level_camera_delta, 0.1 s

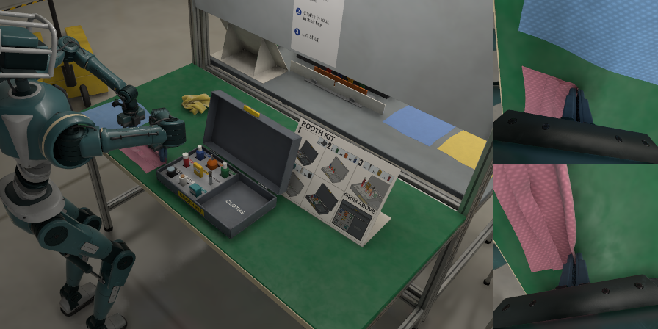R -332 1280 1532, -4 100 -3, 71 5 70, 3. L -484 1280 1690, -4 100 -3, 70 4 71, 2. Base. Camera 2094, 1 65 76, 100 -1 0

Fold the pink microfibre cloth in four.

R498489498501500499501 L497489498501500499501 B500500500
